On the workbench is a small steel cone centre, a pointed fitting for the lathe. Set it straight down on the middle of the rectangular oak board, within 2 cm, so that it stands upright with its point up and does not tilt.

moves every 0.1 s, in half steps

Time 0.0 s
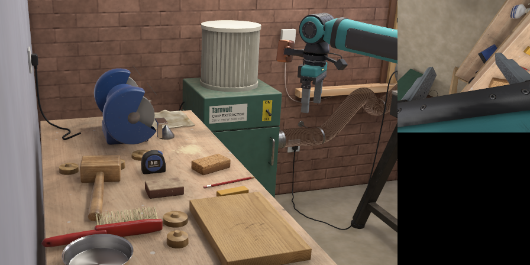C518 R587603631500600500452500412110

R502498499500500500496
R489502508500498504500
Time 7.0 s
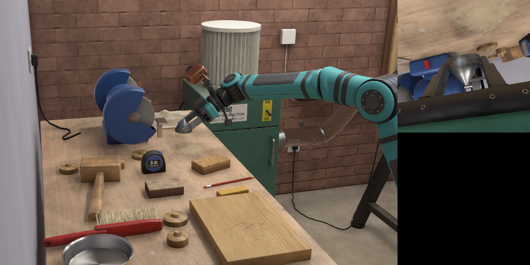C518 R490637681420557480524500403059

R553468359500504500500
R547476353
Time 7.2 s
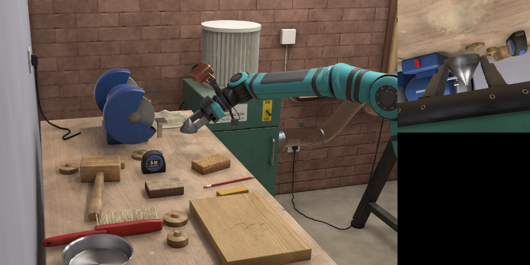C518 R494635671420557481523500403059

R544482351500504500500
R540486348
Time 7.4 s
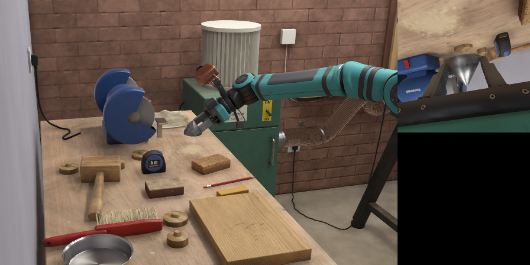C518 R497633660420557482522500402059

R538490349499504498500
R537494347
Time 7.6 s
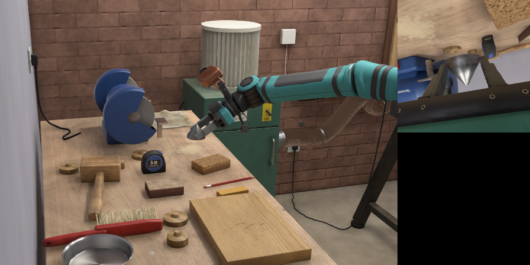C518 R500633649420557483521500402059

R537496347500504500500
R536496346500504500500
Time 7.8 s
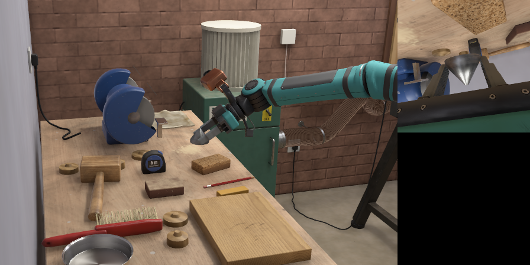C518 R503632638420557483520500402059

R536496346
R537498347500504500500
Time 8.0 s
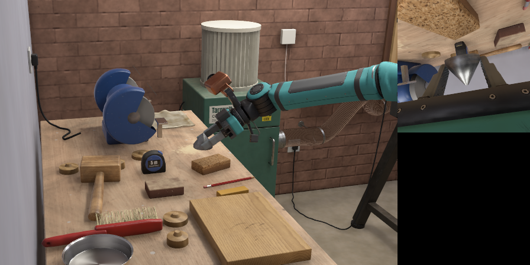C518 R505632627419557485519500402059

R536498348
R536498348500504500500
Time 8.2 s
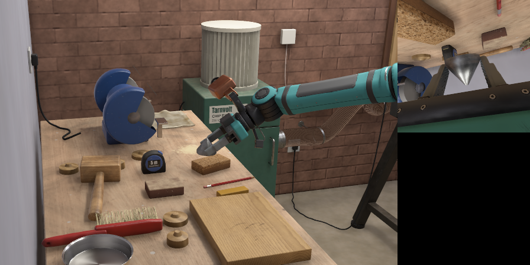C518 R508632615419557486518500402059

R536498348
R537496347500504500500
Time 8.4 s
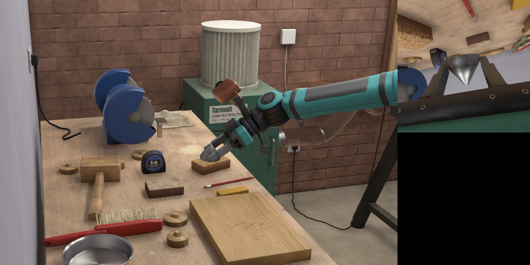C518 R510633604419557486517500401059

R537496347
R537496347500504500500
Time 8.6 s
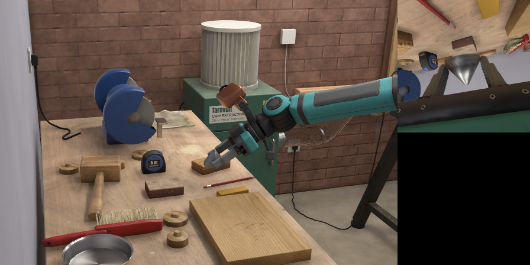C518 R513632593419557487516501401059

R536498348
R536498348
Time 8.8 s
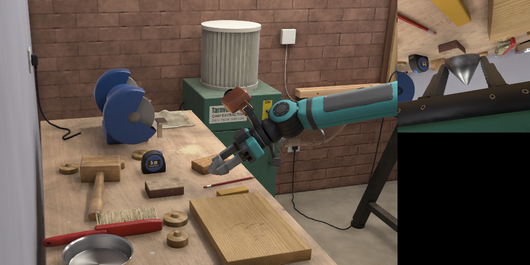C518 R516633581419557488515501401059

R538500349500502500500
R541502350500504500500
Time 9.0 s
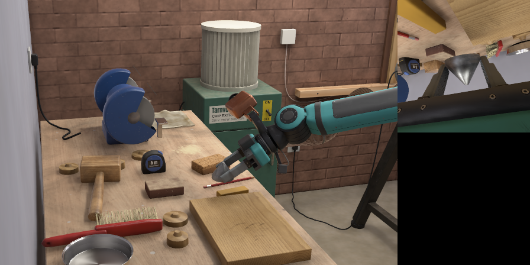C518 R518633570419557489514501401059

R544506351
R546510354498504501500
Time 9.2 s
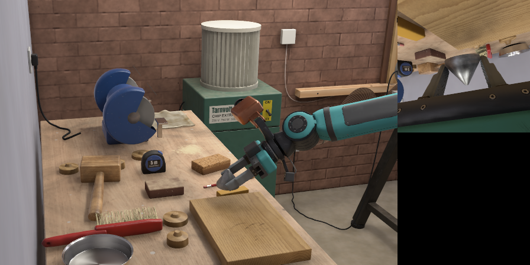C518 R521633559419558490513501401059

R544514364
R542516377498502501500
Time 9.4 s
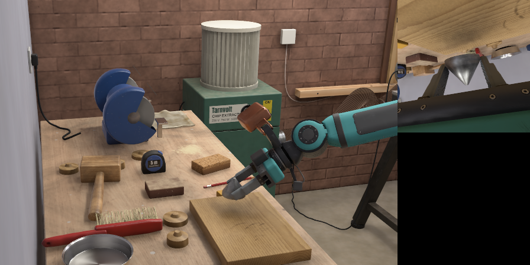C518 R524635549419557491511501401059

R537514397
R531512419
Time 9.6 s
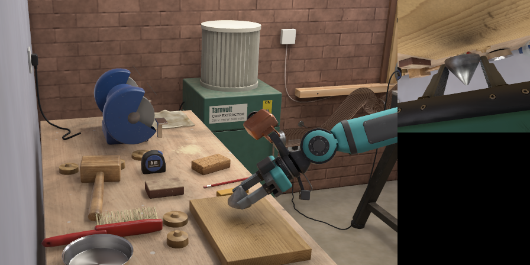C518 R527636540418557491511501401059

R522506449
R512502473
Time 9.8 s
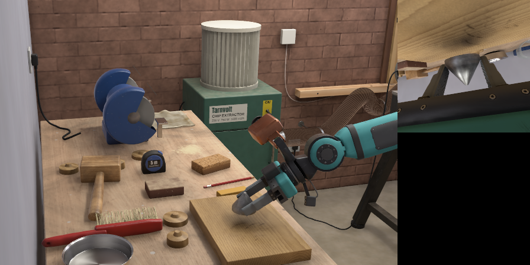C518 R529637535418557491511501401059

hold
hold
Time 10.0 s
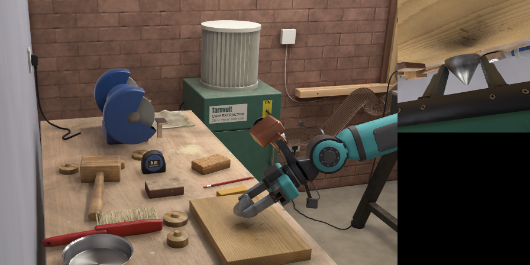C518 R530637534418557491511500401059

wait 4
R503498501
hold
hold
